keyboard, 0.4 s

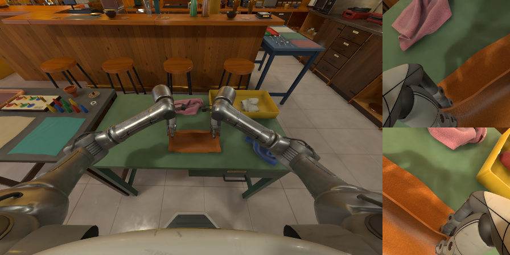R 122 552 410, 1 86 -52, 0 52 86, 0, tips 17 41 135, 27 55 136, 7 56 136, -11 51 131. L -100 549 415, 0 86 -52, 0 -52 -86, 0, tips 16 -39 136, 25 -55 136, 6 -56 136, -11 -51 132. Base. Head 0 50. Camera 1415, 0 77 64, 100 0 0

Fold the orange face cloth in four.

R> d1 f22 w26 k9 L> d1 f23 w28 k8
